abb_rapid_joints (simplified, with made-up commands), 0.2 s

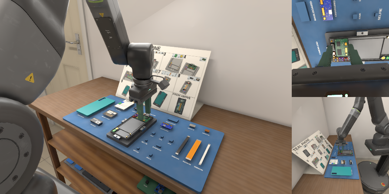R joints -13 47 98 -3 31 112, 524 39 54, 7 -1 -100, -99 10 -7, 37. Torso joints 487. Camera 44 -223 384, 80 43 -43, 48 -88 1
MoveAbsJ [-13.4,46.6,98.5,-2.8,31.4,111.6], v10, fine, tool0;
g_MoveTo 37.1;
Set_torso [487.1];

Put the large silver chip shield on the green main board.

MoveAbsJ [-9.2,47.2,96.2,-1.8,33.5,106.6], v200, fine, tool0;
g_MoveTo 23.1;
